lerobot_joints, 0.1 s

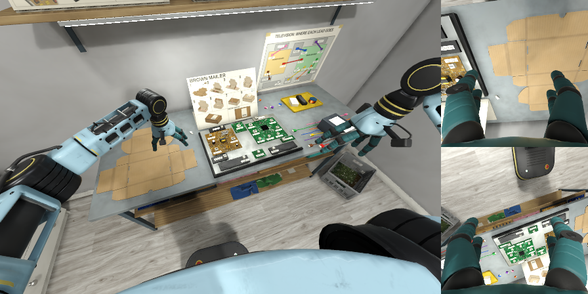R joints -39 70 61 118 95 -111 -64, 322 -442 315, 2 16 -99, 18 97 16, 112, tips 19 -66 131, 19 66 131, -19 66 131, -19 -66 131. L joints 71 22 -74 72 67 -90 -43, 572 111 178, 9 0 -100, 0 100 0, 112, tips 19 66 131, 19 -66 131, -19 -66 131, -19 66 131. Torso joints 761. Base. Head -12 52. Camera 126 -18 674, 60 -13 -79, -21 -98 0
{"right_j1.pos": -38.7, "right_j2.pos": 70.3, "right_j3.pos": 61.1, "right_j4.pos": 117.9, "right_j5.pos": 94.7, "right_j6.pos": -111.5, "right_j7.pos": -64.5, "right_grip.pos": 100, "right_thumb_x.pos": 18.6, "right_thumb_y.pos": -65.9, "right_thumb_z.pos": 131.2, "right_index_x.pos": 18.6, "right_index_y.pos": 65.7, "right_index_z.pos": 131.2, "right_middle_x.pos": -18.6, "right_middle_y.pos": 65.7, "right_middle_z.pos": 131.2, "right_ring_x.pos": -18.6, "right_ring_y.pos": -65.7, "right_ring_z.pos": 131.2, "left_j1.pos": 71.3, "left_j2.pos": 22.2, "left_j3.pos": -73.6, "left_j4.pos": 71.9, "left_j5.pos": 67.0, "left_j6.pos": -89.7, "left_j7.pos": -43.3, "left_grip.pos": 100, "left_thumb_x.pos": 18.6, "left_thumb_y.pos": 66.0, "left_thumb_z.pos": 131.1, "left_index_x.pos": 18.6, "left_index_y.pos": -66.1, "left_index_z.pos": 131.0, "left_middle_x.pos": -18.6, "left_middle_y.pos": -66.1, "left_middle_z.pos": 131.0, "left_ring_x.pos": -18.6, "left_ring_y.pos": 66.0, "left_ring_z.pos": 131.1, "t1.pos": 760.8, "forward.pos": 0.0, "left.pos": 0.0, "turn_left.pos": 0.0, "pan.pos": -12.1, "tilt.pos": 52.0}

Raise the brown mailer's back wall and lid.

{"right_j1.pos": -28.1, "right_j2.pos": 67.3, "right_j3.pos": 45.0, "right_j4.pos": 112.0, "right_j5.pos": 93.0, "right_j6.pos": -105.3, "right_j7.pos": -63.0, "right_grip.pos": 100, "right_thumb_x.pos": 18.6, "right_thumb_y.pos": -65.8, "right_thumb_z.pos": 131.2, "right_index_x.pos": 18.6, "right_index_y.pos": 65.7, "right_index_z.pos": 131.2, "right_middle_x.pos": -18.6, "right_middle_y.pos": 65.7, "right_middle_z.pos": 131.2, "right_ring_x.pos": -18.6, "right_ring_y.pos": -65.7, "right_ring_z.pos": 131.2, "left_j1.pos": 71.3, "left_j2.pos": 22.2, "left_j3.pos": -73.6, "left_j4.pos": 71.8, "left_j5.pos": 67.0, "left_j6.pos": -89.7, "left_j7.pos": -43.4, "left_grip.pos": 100, "left_thumb_x.pos": 18.6, "left_thumb_y.pos": 66.1, "left_thumb_z.pos": 131.0, "left_index_x.pos": 18.6, "left_index_y.pos": -66.1, "left_index_z.pos": 131.0, "left_middle_x.pos": -18.6, "left_middle_y.pos": -66.1, "left_middle_z.pos": 131.0, "left_ring_x.pos": -18.6, "left_ring_y.pos": 66.1, "left_ring_z.pos": 131.0, "t1.pos": 760.9, "forward.pos": 0.0, "left.pos": 0.0, "turn_left.pos": 0.0, "pan.pos": -12.1, "tilt.pos": 52.0}
